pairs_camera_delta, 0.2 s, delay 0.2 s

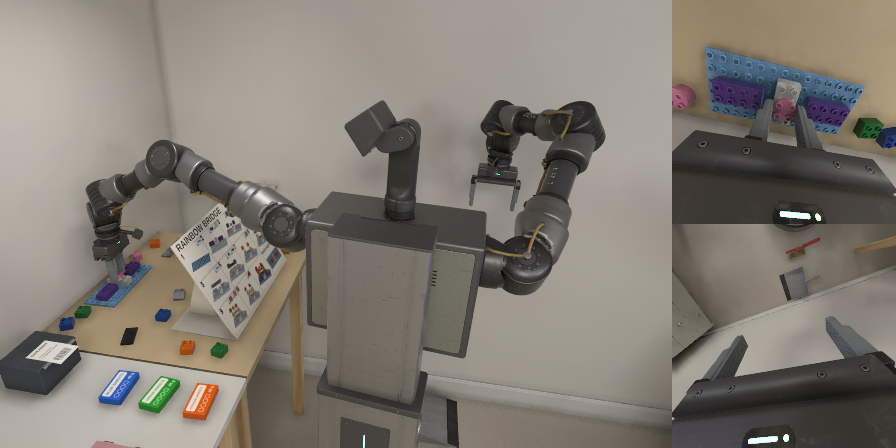R 479 -62 1442, -1 89 45, -95 -15 26, 110. L -672 150 1439, -1 89 45, -14 44 -89, 30. Base. Camera 833, 1 -89 -45

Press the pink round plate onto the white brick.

R: position x=+0 y=+0 z=+0 | L: position x=+2 y=+1 z=+0 rotation rx=+0.1 ry=+0.0 rz=+0.0 grip=-30 | base forward=+0 left=+0 turn_left=+0.0
